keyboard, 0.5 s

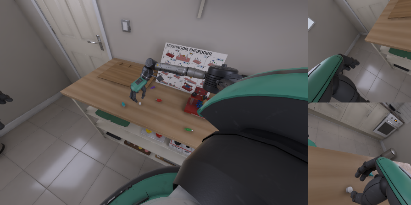R -84 466 459, -1 100 -1, -83 -1 -56, 31, tips 15 24 124, 24 70 126, 6 70 126, -10 40 66, -21 39 60. L -435 246 182, 0 100 0, 60 0 -80, 96, tips 15 12 123, 21 -106 124, 4 -106 125, -13 -107 122, -28 -104 102. Base. Head -37 46. Camera 525, 2 74 67, 100 -2 0

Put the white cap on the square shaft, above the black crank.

R> d1 f12 e3 x1
